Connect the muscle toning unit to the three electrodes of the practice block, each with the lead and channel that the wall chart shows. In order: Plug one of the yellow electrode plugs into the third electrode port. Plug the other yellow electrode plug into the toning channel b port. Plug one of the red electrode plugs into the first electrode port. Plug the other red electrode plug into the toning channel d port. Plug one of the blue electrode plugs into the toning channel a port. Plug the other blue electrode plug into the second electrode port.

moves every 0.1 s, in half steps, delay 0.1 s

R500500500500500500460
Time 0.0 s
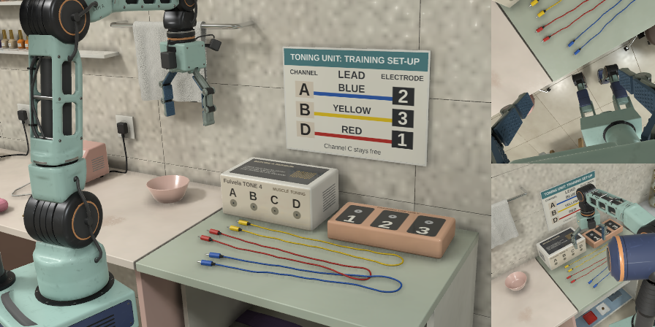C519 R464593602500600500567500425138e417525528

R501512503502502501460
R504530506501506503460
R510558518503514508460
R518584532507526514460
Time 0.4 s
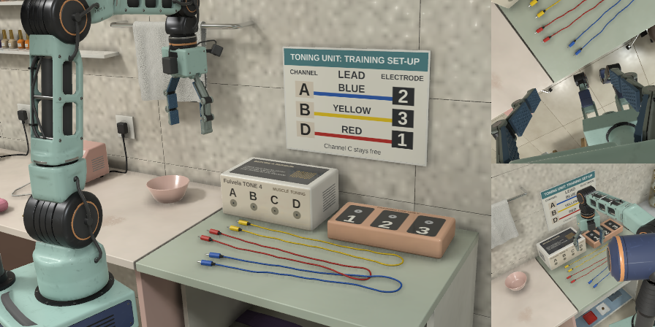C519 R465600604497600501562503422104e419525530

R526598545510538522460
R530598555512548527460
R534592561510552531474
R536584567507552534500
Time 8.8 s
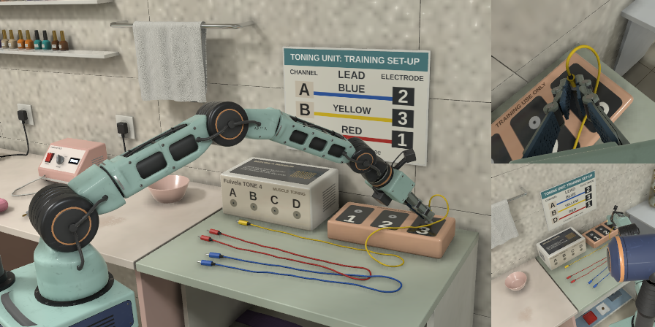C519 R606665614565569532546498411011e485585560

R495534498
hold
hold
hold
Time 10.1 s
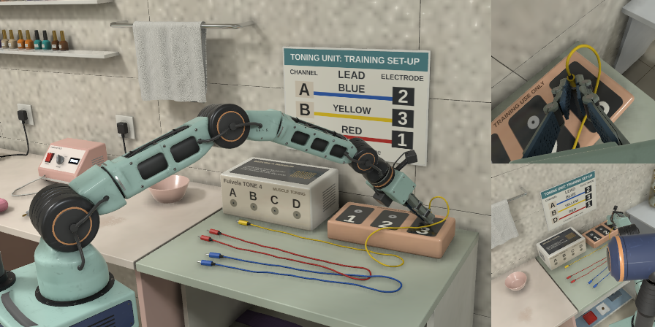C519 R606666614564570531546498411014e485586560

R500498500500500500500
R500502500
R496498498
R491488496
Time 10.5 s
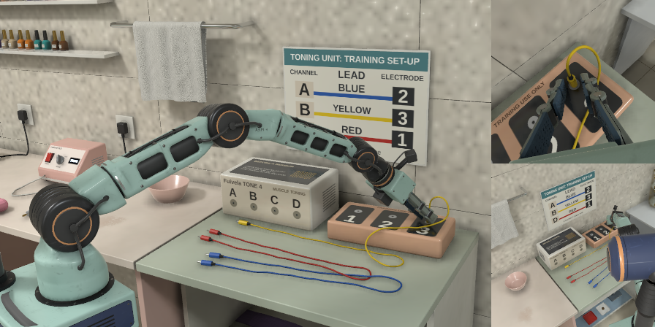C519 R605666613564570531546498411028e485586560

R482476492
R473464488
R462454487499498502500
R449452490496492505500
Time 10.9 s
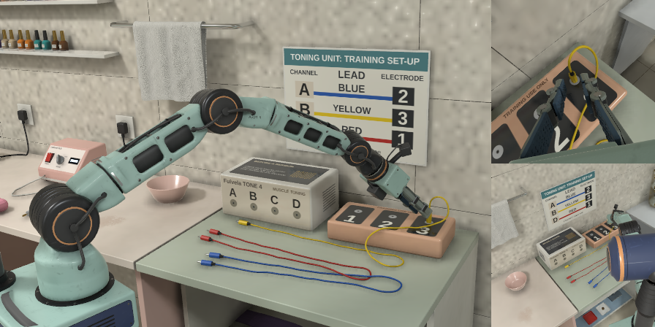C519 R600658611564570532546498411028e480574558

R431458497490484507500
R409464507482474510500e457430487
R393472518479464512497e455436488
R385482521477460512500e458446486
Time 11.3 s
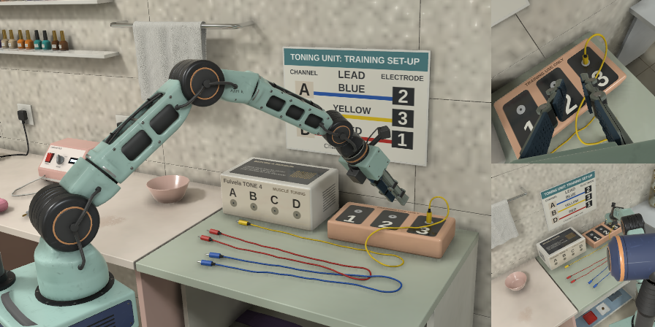C519 R581650613553577535562492422026e471559555

R384490524477456512500e464454484
R381492530479454512500
R380494534481450513500
R381498534483448512500
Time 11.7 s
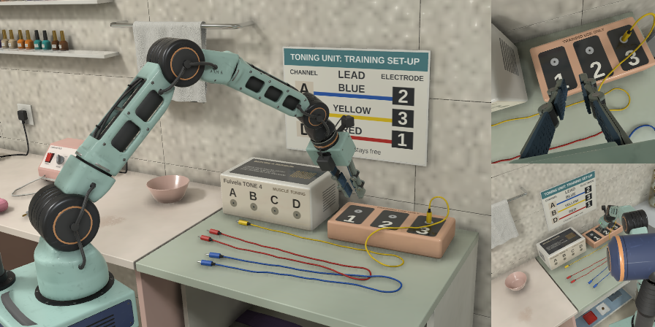C519 R555647619534586537585488450025e464549551

R383498540486446511500
R385500545490444513500
R390502549492444514500
R391504556496442514500
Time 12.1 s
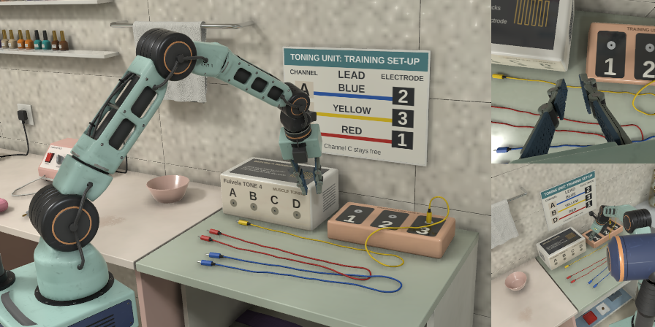C519 R530647629511591539599492489025e462547549

R395510562500440511500
R398516566504440511500
R404524567508442512500
R411534567510444511500
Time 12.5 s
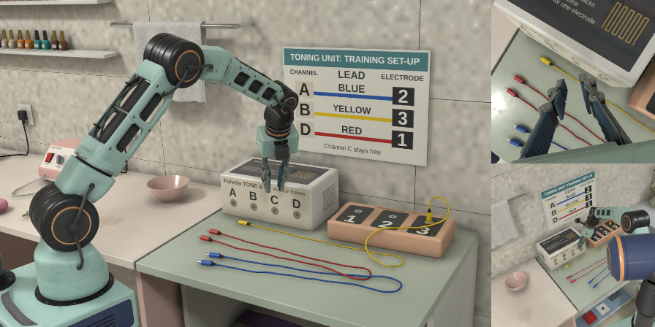C519 R508650643486590540594500533025e466552553

R420546565513450510500
R436552555514460508500
R454550539510470507500
R475536522507484503500
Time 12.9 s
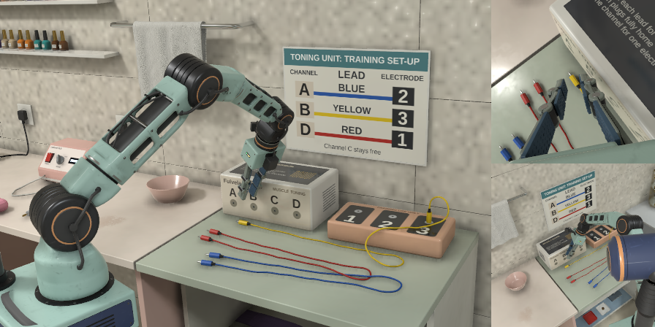C519 R493661655468586540579501561025e474565559

R490522508504494502500
R497508501
hold
hold
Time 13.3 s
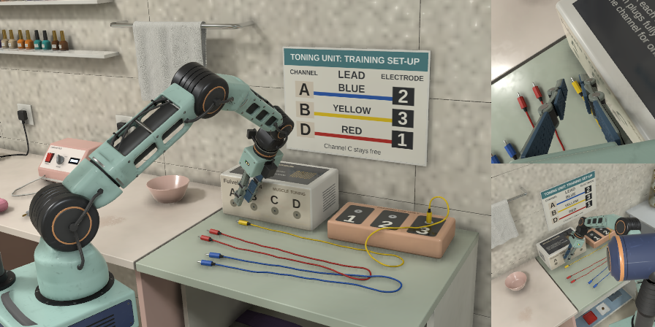C519 R492664656466585541577501564025e475567560

R500500500
R500508500500500500503
R500522500502500501500
R500538500
R500554500502500501500e509524509
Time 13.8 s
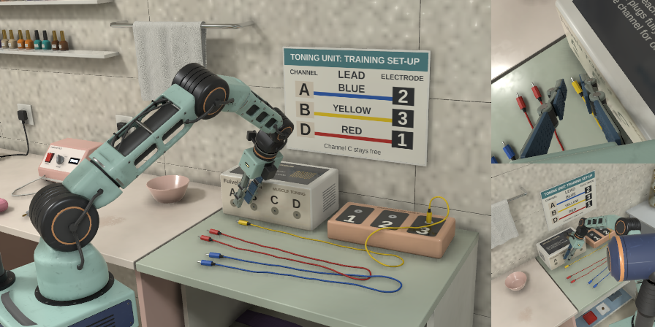C519 R492667656466584541577500564028e476569560

R500558500502500501500
R498550499502500501500
R501536498
R500520500
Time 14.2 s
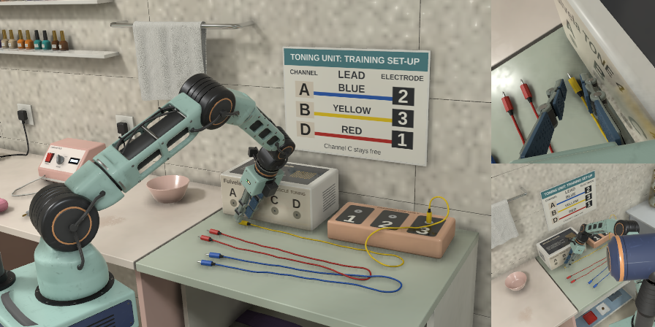C519 R492678656465584542577500564028e479575562

hold
R500500500
R500500500500500500472
hold
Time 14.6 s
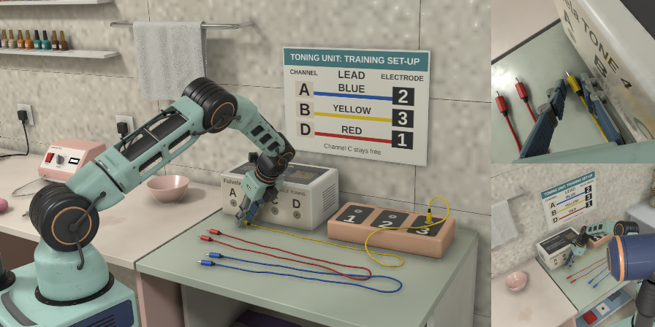C519 R492680656465584542577500564027e479575562

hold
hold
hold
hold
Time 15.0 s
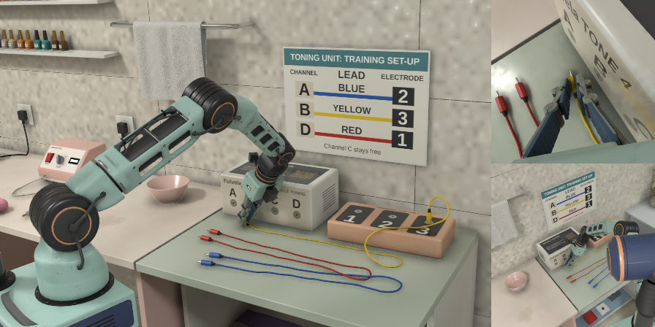C519 R492680656465584542577500564012e479576562

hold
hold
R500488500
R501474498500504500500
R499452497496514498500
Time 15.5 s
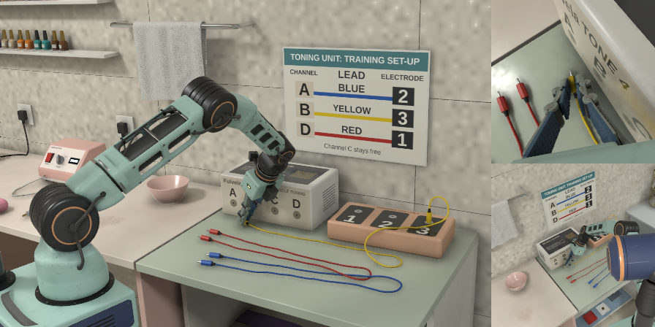C519 R492677656466584543578500563011e478573561

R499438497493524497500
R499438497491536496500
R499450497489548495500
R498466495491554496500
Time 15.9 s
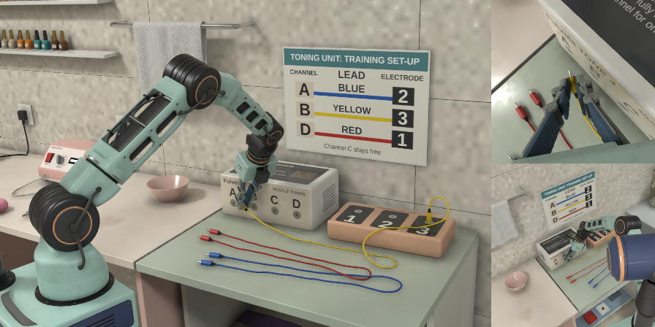C519 R492665656480587545592501539012e468558560

R498482495493558497500
R500492496495560498500
R499498497499558497500
R499502497504558495500
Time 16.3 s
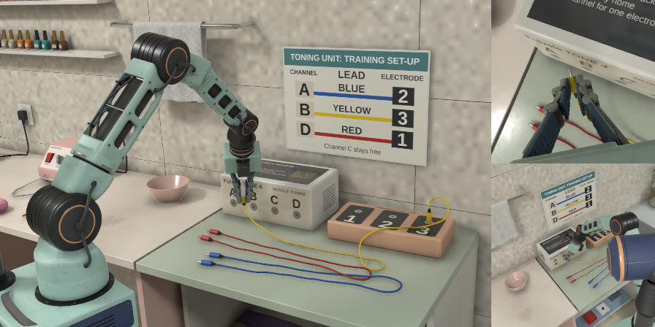C519 R491662655502589546600500496011e453548562

R500504496506558496500
R498506495508556497500
R499510497511550496500
R499510497510538498500
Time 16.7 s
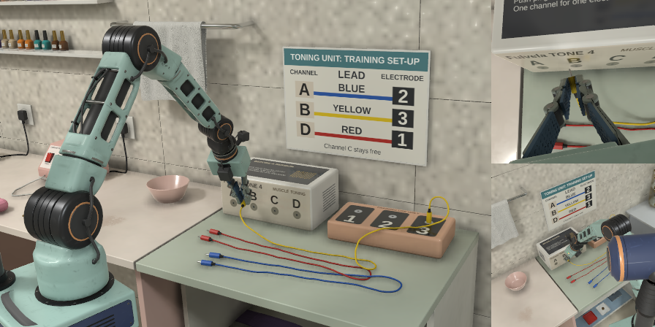C519 R491664654524585546590499456011e439545568

R501508498507524499500
R501506498503512499500
hold
hold
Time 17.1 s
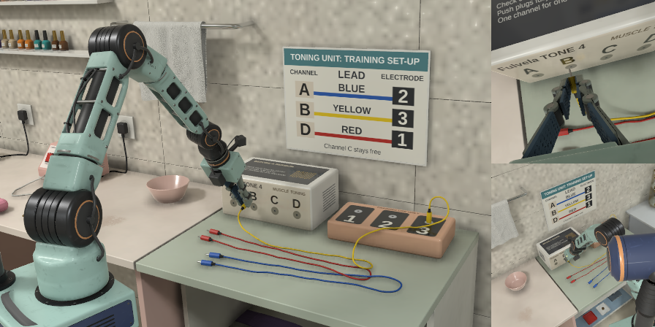C519 R491665654530584546584500445011e434545570

hold
R500496500497500503500
R501492503491500505500
R502490505485498509500
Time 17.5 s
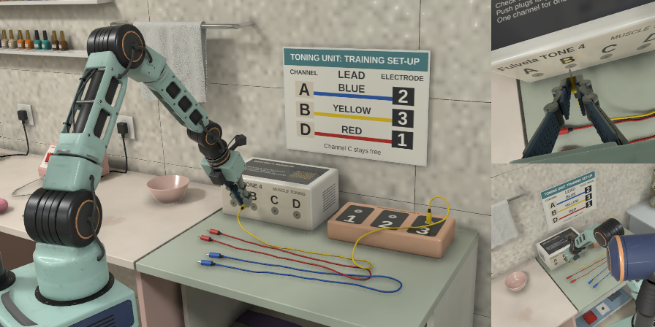C519 R491664654528585544584500446011e432545571

R504492506479500512500
R506496507476500515500
R505504504476500513500
R505508502484500510500
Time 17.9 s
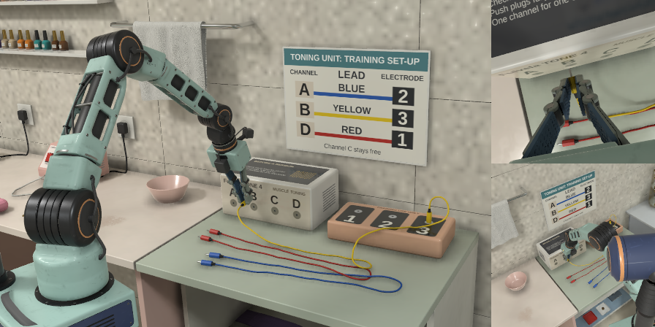C519 R492663655519594528584499446011e432551578

R501506503490500507500
R500504500
R500502500
hold
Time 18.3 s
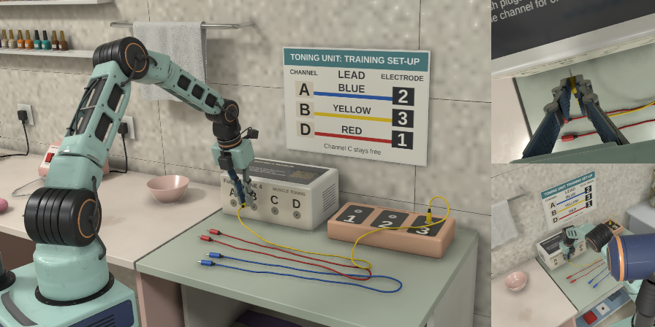C519 R493664655516596524584500446011e433553580

hold
R499506502
R501514503
R502520505
R502522505502502501500
